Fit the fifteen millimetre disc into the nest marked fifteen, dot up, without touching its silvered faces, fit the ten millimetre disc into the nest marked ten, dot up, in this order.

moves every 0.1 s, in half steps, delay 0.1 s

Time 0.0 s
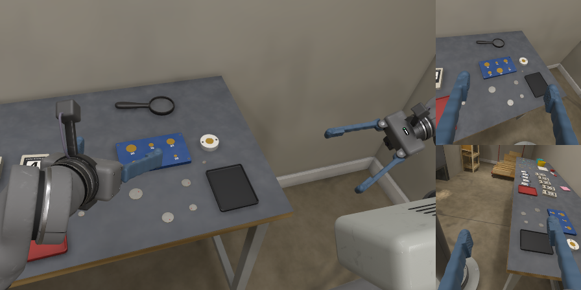C547 R581656387411534468458468585124e666685347 L468629362515556581599495485124e412642260

hold
Re515490498
Re537472496
Re554454492
Re563444491
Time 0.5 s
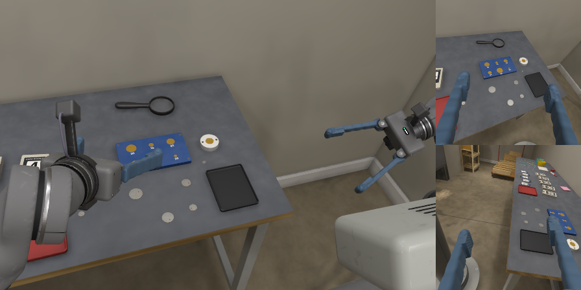C547 R581656387411534468457468585124e668683347 L468629362515556581599495485124e412642260

Re563438491
Re560434492
Re558430494
Re554426494
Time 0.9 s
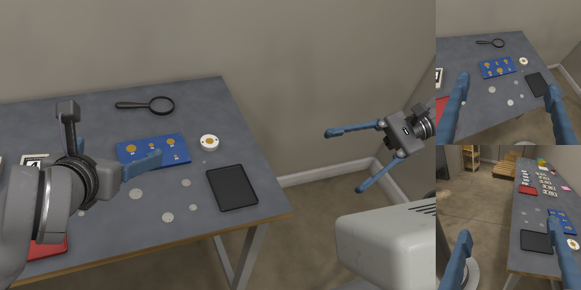C547 R581656387412534468457468585124e679672346 L468629362515556581599495485124e412642260

Re549422495
Re545420496
Re540416499
Re535416500
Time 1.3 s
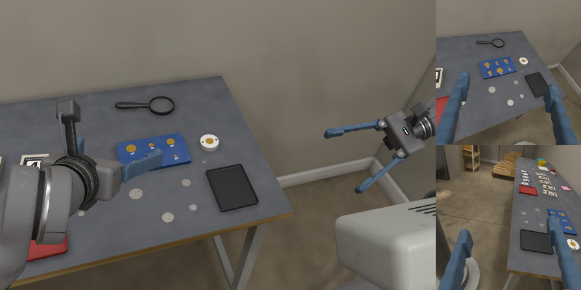C547 R581656387411534468457468585124e688659345 L468629362515556581599495485124e412642260

Re529416502
Re524420503
Re518426503
Re513434504
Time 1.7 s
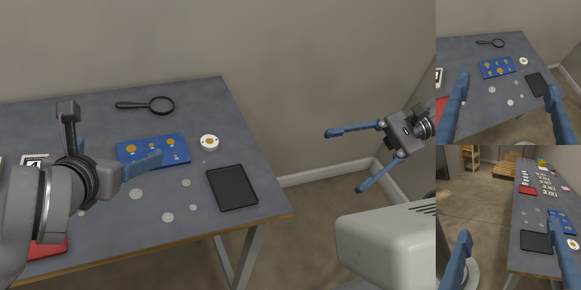C547 R581656387411534468457468585124e694644345 L468629362515556581599495485124e412642260

Re509444505
Re505452504
Re503462503
Re503470503
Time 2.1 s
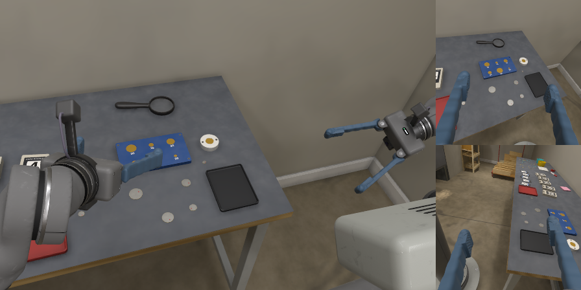C547 R581656387411534468458468585124e696634346 L468629362515556581599495485124e412642260

hold
Re501480502
hold
Re501482502
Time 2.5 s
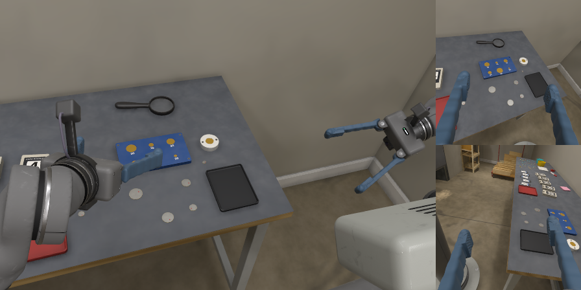C547 R581656387411534468458468585124e696630346 L468629362515556581599495485124e412642260

hold
hold
Re499488502
hold
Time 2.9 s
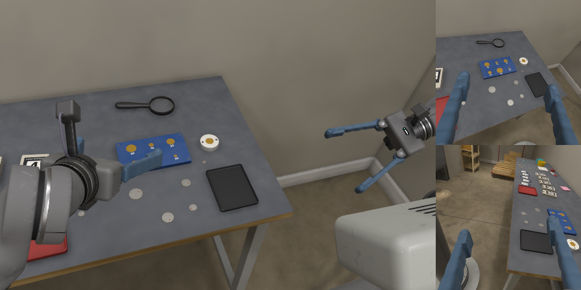C547 R581656387411534468458468585124e696627347 L468629362515556581599495485124e412642260

hold
Re500490500
hold
R498500499500500500460
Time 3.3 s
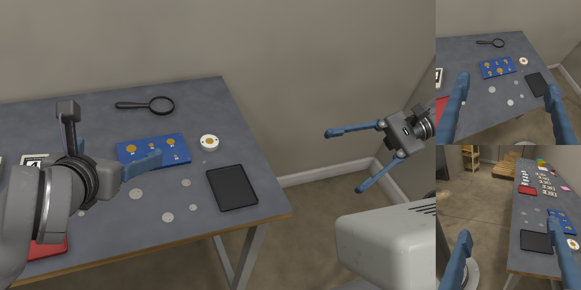C547 R581656387411534468458468585124e696626347 L468629362515556581599495485124e412642260

R490502499496504499460
R475504499490508499460
R450510500485516500460e492500512
R425516500484524504460
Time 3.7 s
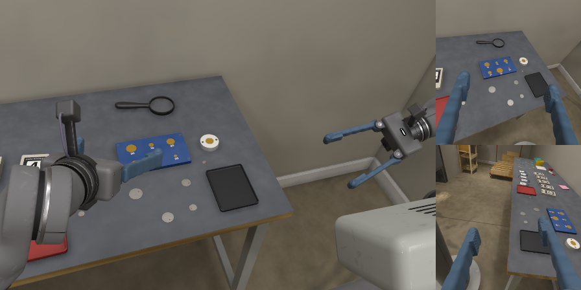C547 R579656387411533470460472587085e696625347 L468629362515556581599495485124e412642260

R402520499486534506460
R387524497485540508460
R378526497485542510460
R374526498484544512460
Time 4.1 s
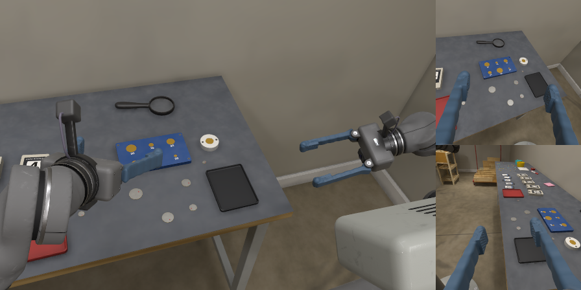C547 R561660387405528485479479595060e693627351 L468629362515556581599495485124e412642260

R373526500485544515460
R374524498485544515460
R376524498487542515465
R376524496489542516500e390544596
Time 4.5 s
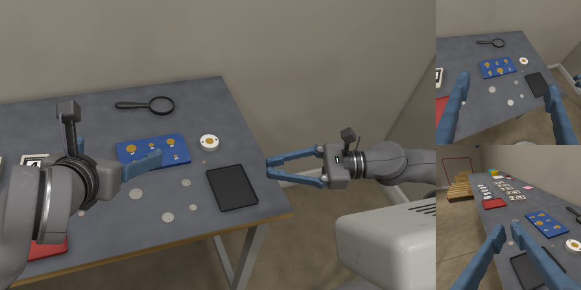C547 R539665387402519507505487599000e684634363 L468629362515556581599495485124e412642260

R376526496490538512500e374556593
R377530494488532507500
R374530496485522500500
R373530495485512494500
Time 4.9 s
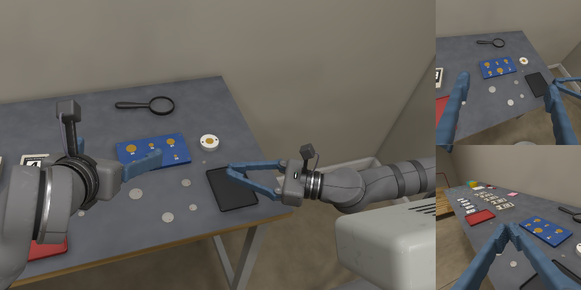C547 R517669386404514526525495597000e664642379 L468629362515556581599495485124e412642260

R371530495487504486500
R371530493491498481500
R371528493492496477500
R371528493494496476500
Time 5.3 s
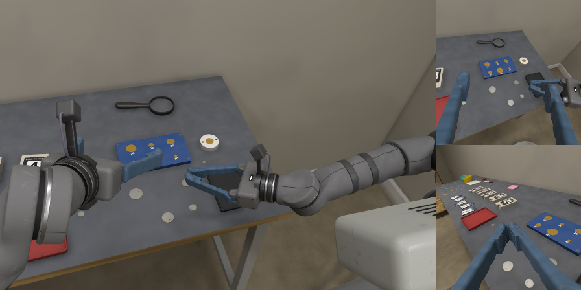C547 R495674385406523526527500596000e638644390 L468629362515556581599495485124e412642260

R371528493494496476500
R372530491494496476500
R373528493494494476500
R374528491494494476500
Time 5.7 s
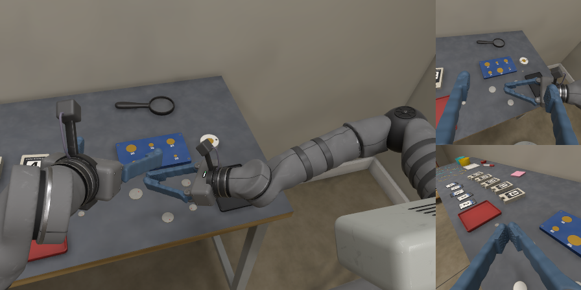C547 R472680384410537523524500597000e611635395 L468629362515556581599496485124e412642260

R373528493494494476500
R374530491494496476500
R374530491494496476500
R376528492494496476500
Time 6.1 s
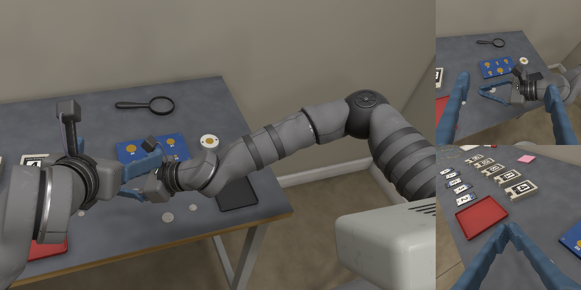C547 R450686383416551518521500598000e584623390 L468629362515556581599496485124e412642260

R388524493496496478500e345420394
R402520493497496481500e354430378
R424508497499498487500e391462399
R442500498500500492500e435496436
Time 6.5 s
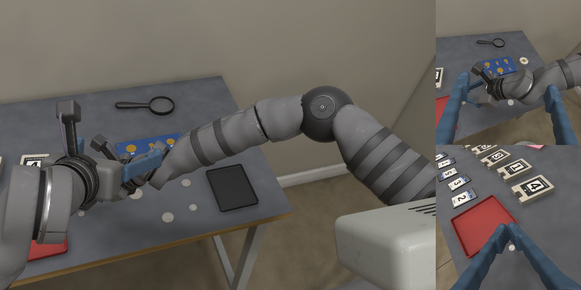C547 R431691382423562514518500598000e556609373 L468629362515556581599496485124e412642260

R467498499499500496500e472516473
R486502498e491514493
Re497506497
hold
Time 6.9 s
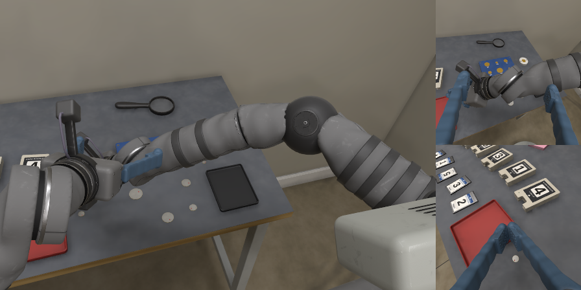C547 R425691382425564514518500598000e548609366 L468629362515556581599495485124e412642260

hold
R499504502499500502500
R502508501e503508505
R504516501500500506500e510520515
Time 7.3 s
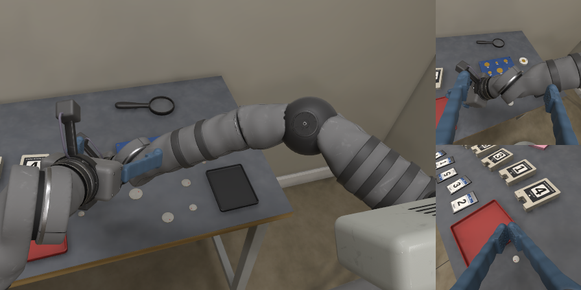C547 R425691382424564514518500598000e548609365 L468629362515556581599495485124e412642260

R504522501502500509500e518536524
R504528499503500513500e529558535
R504528499503500513500e537580544
R504528501502500515500e542590541
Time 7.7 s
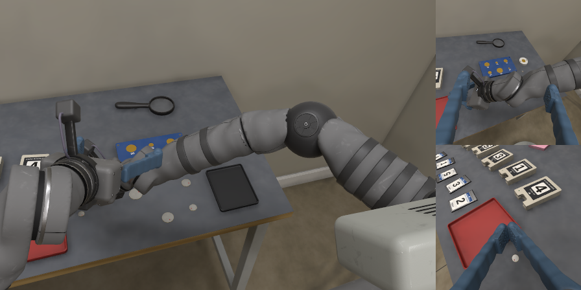C547 R426695382421560514518500598000e550615369 L468629362515556582599495485124e412642260

R505526504502500515500e542596535
R505528504503500518500
R503530503503500519500
R503534503504500522500
